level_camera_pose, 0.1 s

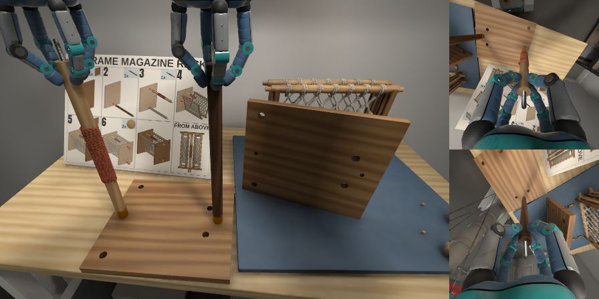R -13 80 283, 0 100 1, 97 0 24, 14, tips 0 -13 123, 15 0 123, 0 14 123, -13 0 123. L -208 80 299, 0 100 0, -55 0 -83, 15, tips 0 15 123, 15 0 124, 0 -14 123, -14 0 123. Base. Head -16 34. Camera 382, 0 56 83, 100 0 0
R497520321500600501597500524014t500500500i500500500m500500500r500500500 L448520325500600500445500417015t500500500i500500500m500500500r500500500 B500500500 E500500

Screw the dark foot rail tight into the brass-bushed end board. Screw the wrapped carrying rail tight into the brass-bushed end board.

R497520321500600501596500527013t500499500 L448520325500600500445500416002
